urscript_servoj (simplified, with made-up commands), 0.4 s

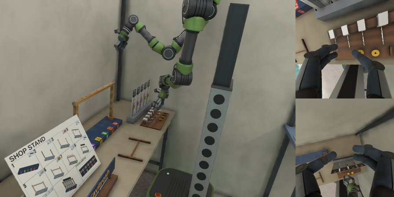R joints -10 30 100 26 -101 108, 667 -101 511, 35 -17 -92, -10 -99 14, 35, tips 0 -27 129, 12 25 131, -12 25 131. L joints -59 2 75 11 -57 125, 312 -99 121, 25 28 -93, -24 -91 -34, 34, tips 0 26 146, 12 -25 147, -12 -25 147. Torso joints 823. Base. Camera -125 1424 794, 30 -88 -36, -93 -36 10
right: servoj([-0.1757, 0.5159, 1.7501, 0.4624, -1.7569, 1.8927])
right: rq_move(184)
right: set_thumb([0.000, -0.027, 0.129])
right: set_index([0.012, 0.025, 0.131])
right: set_middle([-0.012, 0.025, 0.131])
left: servoj([-1.0274, 0.0291, 1.3010, 0.1937, -0.9949, 2.1742])
left: rq_move(186)
left: set_thumb([0.000, 0.026, 0.146])
left: set_index([0.012, -0.025, 0.147])
left: set_middle([-0.012, -0.025, 0.147])
set_torso([0.823])
set_base([0.000, 0.000, 0.0000])

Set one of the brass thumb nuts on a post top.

left: servoj([-1.0319, 0.0293, 1.2085, 0.2382, -0.6911, 2.5753])
left: rq_move(185)
left: set_index([0.012, -0.026, 0.147])
left: set_middle([-0.012, -0.025, 0.146])
set_base([0.000, 0.000, -0.0002])
